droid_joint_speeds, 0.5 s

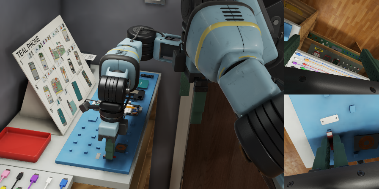R joints 121 29 -96 105 -90 85 91, 478 -95 32, 0 0 -100, -26 -97 0, 8. L joints 160 40 -82 115 -46 106 -97, 330 157 335, 0 0 -100, 0 100 0, 110. Torso joints 378. Base. Camera 538 923 744, -12 -88 -45, -99 10 7

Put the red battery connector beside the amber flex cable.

[0.04, 0.14, 0.03, 0.09, 0.04, 0.05, -0.05, 0.93, 0.00, 0.00, 0.00, 0.00, 0.00, 0.00, 0.00, 0.00, 0.000, 0.000, 0.000, 0.000]
